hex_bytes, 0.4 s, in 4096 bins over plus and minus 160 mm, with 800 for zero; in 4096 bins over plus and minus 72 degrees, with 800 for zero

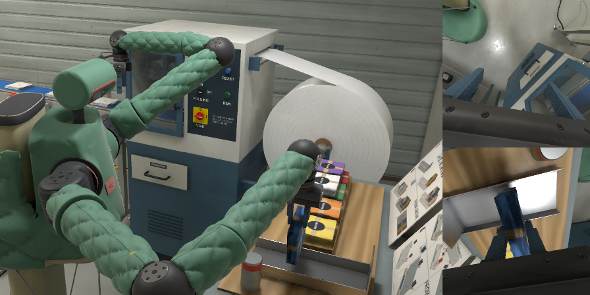R 237 657 1086, 5 99 14, -94 0 35, 31. L -426 553 2010, 0 100 0, -3 0 100, 110. Base. Camera 837, 2 38 92, 100 -4 0

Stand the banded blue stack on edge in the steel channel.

81080985780080280EC227FE804802800800800000800800800
